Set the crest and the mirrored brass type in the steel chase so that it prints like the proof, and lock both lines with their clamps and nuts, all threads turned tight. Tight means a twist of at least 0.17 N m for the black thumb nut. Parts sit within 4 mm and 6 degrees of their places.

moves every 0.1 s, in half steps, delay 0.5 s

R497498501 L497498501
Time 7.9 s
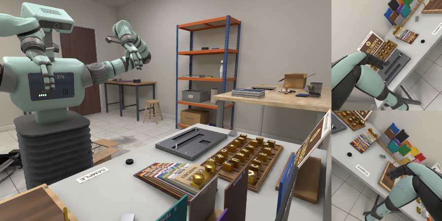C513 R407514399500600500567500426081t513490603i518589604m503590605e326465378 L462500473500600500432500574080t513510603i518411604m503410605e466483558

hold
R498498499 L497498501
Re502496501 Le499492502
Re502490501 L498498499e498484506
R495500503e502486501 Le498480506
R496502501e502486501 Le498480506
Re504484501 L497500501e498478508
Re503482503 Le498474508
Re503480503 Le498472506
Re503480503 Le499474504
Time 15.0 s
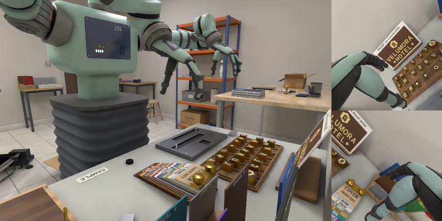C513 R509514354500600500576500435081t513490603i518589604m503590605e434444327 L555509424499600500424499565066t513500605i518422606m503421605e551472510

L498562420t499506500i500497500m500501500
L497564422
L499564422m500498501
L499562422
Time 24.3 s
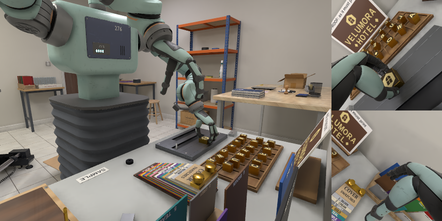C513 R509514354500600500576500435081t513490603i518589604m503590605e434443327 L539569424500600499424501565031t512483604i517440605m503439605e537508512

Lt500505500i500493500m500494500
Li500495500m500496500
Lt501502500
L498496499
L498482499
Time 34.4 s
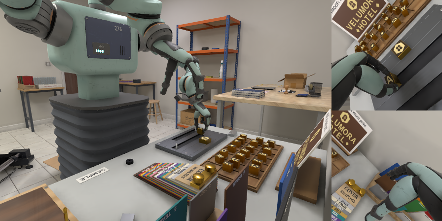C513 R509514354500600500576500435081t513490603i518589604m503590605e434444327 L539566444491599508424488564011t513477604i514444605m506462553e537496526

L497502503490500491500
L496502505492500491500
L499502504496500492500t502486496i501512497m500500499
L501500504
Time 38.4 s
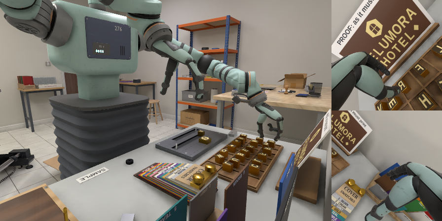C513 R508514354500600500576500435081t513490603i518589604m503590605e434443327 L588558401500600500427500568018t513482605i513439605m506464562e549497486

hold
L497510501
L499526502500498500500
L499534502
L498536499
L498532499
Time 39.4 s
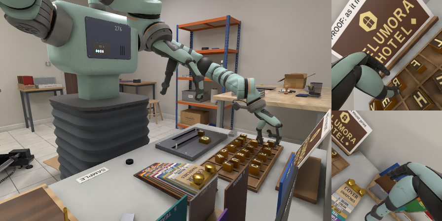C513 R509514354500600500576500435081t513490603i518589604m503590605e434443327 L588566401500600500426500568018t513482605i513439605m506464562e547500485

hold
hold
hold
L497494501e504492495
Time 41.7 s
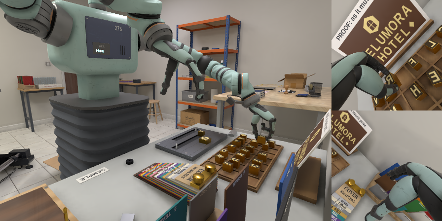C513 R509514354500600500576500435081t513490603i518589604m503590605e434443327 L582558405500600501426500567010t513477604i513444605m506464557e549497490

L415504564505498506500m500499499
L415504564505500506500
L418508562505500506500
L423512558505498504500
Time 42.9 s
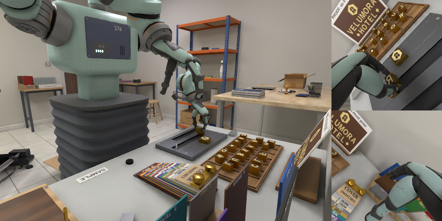C513 R508514354500600500576500435081t513490603i518589604m503590605e434444327 L536564441492599507425490565011t513477604i513444605m506463553e538497523

L497506501499496502500
L499506502
L499504502
L498502499497500497500
L498500499495500494500
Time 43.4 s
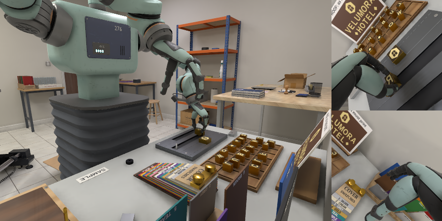C513 R509514354500600500576500435081t513490603i518589604m503590605e434444327 L535565441492599508425489565011t513477604i513444605m506463553e538498523

L497500501494500492500t502487497
L497502503491500489500
L496502505493500489500
L496500505494500494500
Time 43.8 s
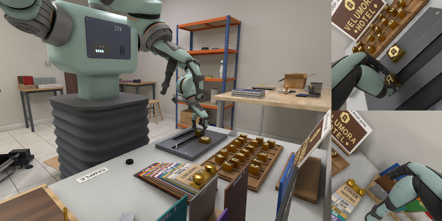C513 R509514354500600500576500435081t513490603i518589604m503590605e434444327 L536567441491599507424489564011t513477604i513444605m506463553e537499523

L498498506497500497500
L500498506
L501498504
hold
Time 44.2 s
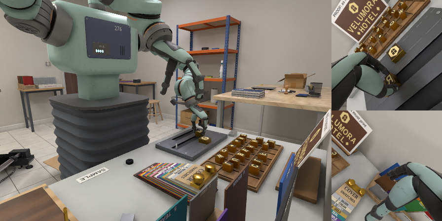C513 R508514354500600500576500435081t513490603i518589604m503590605e434444327 L536568441498600502423497564011t514477604i513444605m506463553e534501526

hold
Lt501490498i501509498
Lt500497499i500503499
Lt500501500i500499500
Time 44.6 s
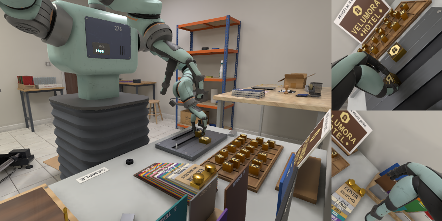C513 R509514354500600500576500435081t513490603i518589604m503590605e434444327 L536568442500600500423500564011t514477604i513444605m506463553e534500527

Lt500501500i500499500
Lt500502500i500499500
Lt500502500i500498500
Lt500502500
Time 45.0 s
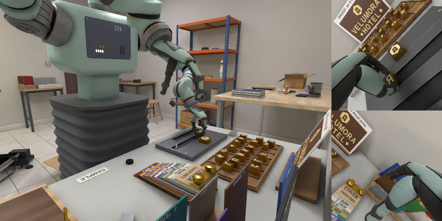C513 R508514354500600500576500435081t513490603i518589604m503590605e434444327 L536568443500600500423500564011t514477605i513444605m506463553e534500527

hold
L498494499t500502500m500501503
L500472500t499502500m500500505e513480498
L507452498m500500505
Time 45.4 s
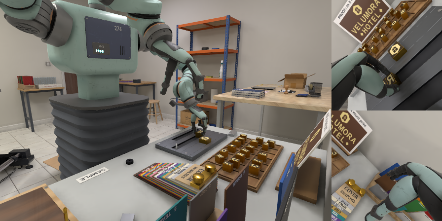C513 R509514354500600500576500435081t513490603i518589604m503590605e434444327 L536568443500600500423500564015t514480605i513441605m506463553e534500527

L536454492m500500505
L567464487500498500500i499499500m500500504
L584476485m500500504
L591488484500498500500
L593494483501496498500
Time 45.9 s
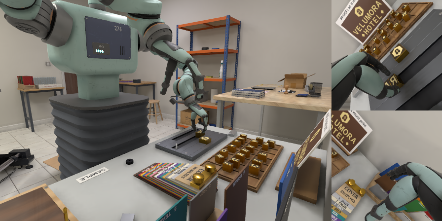C513 R509514354500600500576500435081t513490603i518589604m503590605e434444327 L537563442500600500423500564017t513482605i513440605m506463557e536496527

L591494483
L584494485500498500500
L575494488
L560496489499498497500
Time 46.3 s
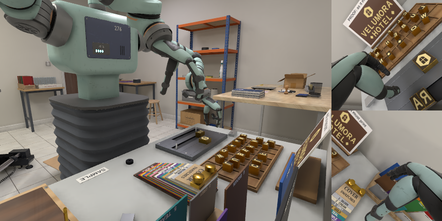C513 R509514354500600500576500435081t513490603i518589604m503590605e434444327 L555558439499600500422500563018t513482605i512439605m506463562e541489524

L545496491499498497500
L522496496
hold
hold
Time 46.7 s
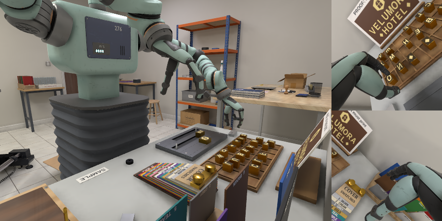C513 R509514354500600500576500435081t513490603i518589604m503590605e434443327 L574558436499600500421499562018t513482605i512439605m506463562e544487519

hold
L498510499500498500500e502504492
L498526499
L496534501500498500500
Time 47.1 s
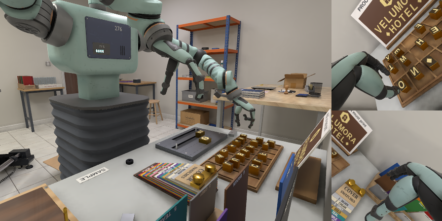C513 R509514354500600500576500435081t513490603i518589604m503590605e434443327 L581558435500600500421500561018t513482605i512439605m506463562e546487517

L496536501500496500500
L498532499
L496524499
L496512501
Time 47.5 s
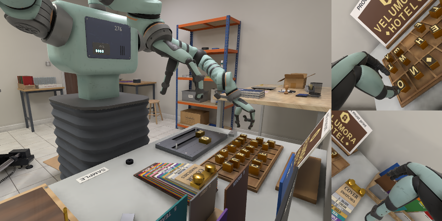C513 R508514354500600500576500435081t513490603i518589604m503590605e434444327 L581561435500600500420500560018t513482605i512439605m506463562e546488516

hold
hold
hold
Lt499495500i500505500
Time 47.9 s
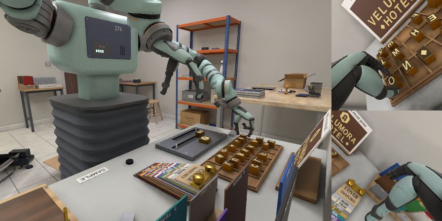C513 R509514354500600500576500435081t513490603i518589604m503590605e434443327 L581568435500600500419500559018t513482605i512439605m506463562e545493514

hold
Lt500495500
Lt501498499i501502499
Lt501493498i501507498m500500498
Lt501488497i502512497m500500497
L498482499t501488497
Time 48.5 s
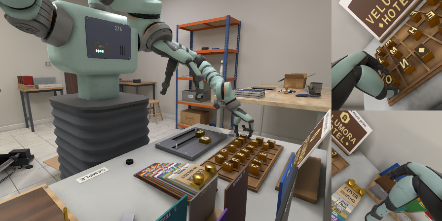C513 R509514354500600500576500435081t513490603i518589604m503590605e434443327 L581569435500600500419500559015t513480605i512441605m506463562e544494514

L498460499t501487497i502512497m500500497
L483446501500502500500i502512497
L457444503502502501500m500500497
L430458503503502503500
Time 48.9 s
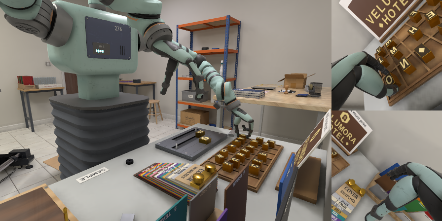C513 R509514354500600500576500435081t513490603i518589604m503590605e434443327 L581569435500600500419500559012t513478604i513443605m506463561e544494514

L413478504505504506500
L406490504505506506500i501513496m500500498
L402498505505506506500e494508505
L402502505505504506500e494516500
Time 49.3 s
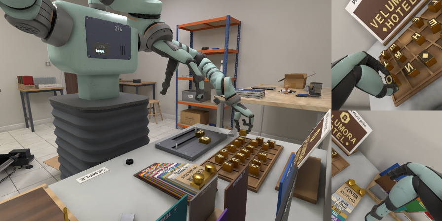C513 R509514354500600500576500435081t513490603i518589604m503590605e434443327 L580563435500600500420500559011t513477604i513444605m506463558e545490516

L402504505504504508500m500500498e492524498
L406508504504504508500e491530495
L415514505505504506500
L436520503503504503500
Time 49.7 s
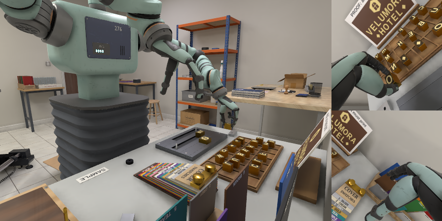C513 R508514354500600500576500435081t513490603i518589604m503590605e434443327 L562557436497600503421496562010t513477604i514444605m506463556e544488520

L466530502
L487526500
hold
L497500501
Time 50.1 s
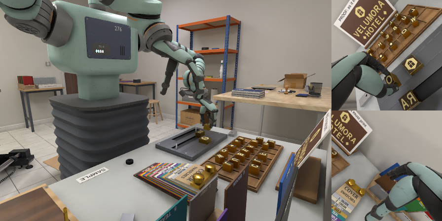C513 R509514354500600500576500435081t513490603i518589604m503590605e434443327 L539559437493600506424490564011t513477604i513444605m506463554e541495520

hold
hold
L498502499501500498500
L499508502501500496500
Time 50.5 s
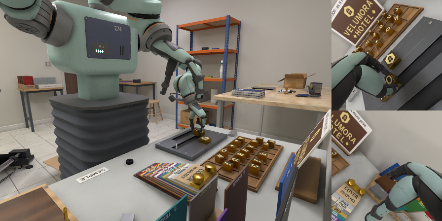C513 R508514354500600500576500435081t513490603i518589604m503590605e434444327 L533565437492599507425489565011t513477604i513444605m506463553e539500519

L499506502
L499504502
L500502500499500497500
L501500498495500494500
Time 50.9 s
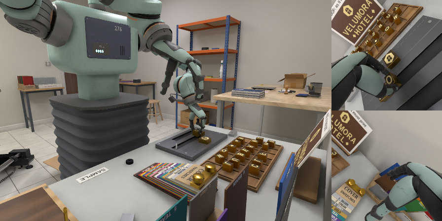C513 R508514354500600500576500435081t513490603i518589604m503590605e434444327 L532566437492599507425489565011t513477604i513444605m506463553e539500519

L498500499492500491500
L497502503491500489500
L498502506492500491500
L498500506495500494500
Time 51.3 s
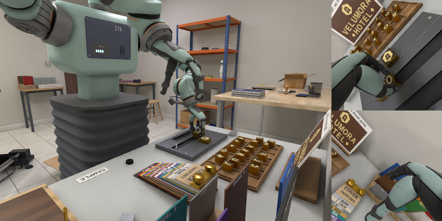C513 R509514354500600500576500435081t513490603i518589604m503590605e434444327 L533567438493599508425490565011t513477604i513444605m506463553e538501519

L498498506
L501498504499500497500
hold
hold
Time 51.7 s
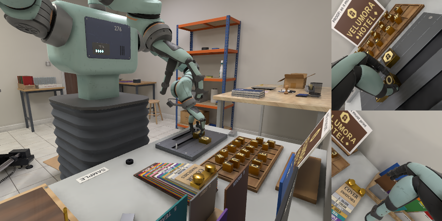C513 R508514354500600500576500435081t513490603i518589604m503590605e434444327 L533568438500600502424498565011t513477605i513445605m506463553e536503521

hold
Lt501493498i501506498
Lt500501500i500501500
Li500499500
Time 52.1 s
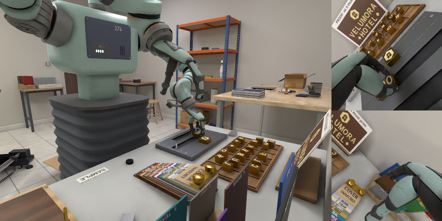C513 R509514354500600500576500435081t513490603i518589604m503590605e434444327 L533569439502600501424501565011t513477605i513445605m506463553e535503523

Lt500502500i500498500
Lt500502500i500498500
Lt500502500i500498500
Lt500502500
L497498501t500502500m500501504
L497484501i500499500m500500505
L500460500i500499500m499500506
